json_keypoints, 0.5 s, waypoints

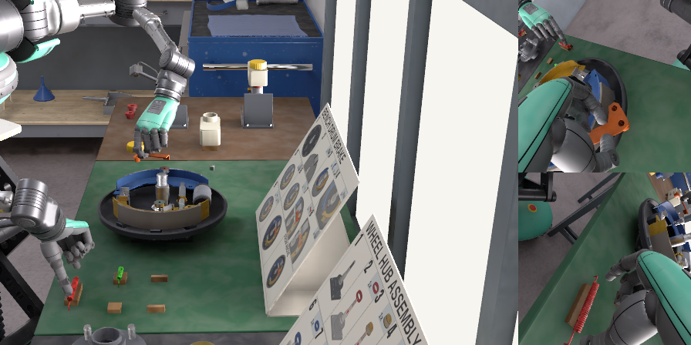R 479 -210 46, 24 12 -96, -48 88 -1, 53, tips 15 0 124, 15 94 125, 6 43 74, -10 40 66, -21 39 60. L 374 213 110, -2 2 -100, -3 100 2, 6, tips 18 -31 107, 19 -59 109, 7 -45 63, -10 -42 57, -22 -41 51. Base. Camera 1338 -1214 800, -40 83 -39, 90 44 2
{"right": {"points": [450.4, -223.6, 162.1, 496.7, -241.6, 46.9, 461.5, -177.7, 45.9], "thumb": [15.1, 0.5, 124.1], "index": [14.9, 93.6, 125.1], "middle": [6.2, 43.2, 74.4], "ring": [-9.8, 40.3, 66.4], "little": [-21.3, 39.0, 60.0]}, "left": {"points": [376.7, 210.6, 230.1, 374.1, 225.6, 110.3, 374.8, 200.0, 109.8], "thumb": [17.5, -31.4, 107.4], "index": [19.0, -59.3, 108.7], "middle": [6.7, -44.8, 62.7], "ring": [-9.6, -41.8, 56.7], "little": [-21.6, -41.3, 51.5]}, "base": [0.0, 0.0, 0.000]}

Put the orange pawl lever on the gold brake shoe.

{"right": {"points": [450.4, -223.3, 162.1, 496.7, -241.5, 47.0, 461.6, -177.7, 45.8], "index": [15.0, 93.4, 124.9], "middle": [6.3, 43.2, 74.7], "ring": [-9.8, 39.6, 65.8], "little": [-21.0, 38.4, 59.5]}, "left": {"points": [430.0, 166.7, 259.7, 420.4, 174.2, 139.9, 432.7, 158.4, 139.6], "thumb": [17.8, -38.5, 103.8], "index": [19.3, -52.1, 105.0], "middle": [6.7, -44.8, 62.6], "ring": [-10.6, -42.7, 55.8], "little": [-21.6, -42.2, 50.5]}, "base": [-0.1, 0.1, 0.001]}
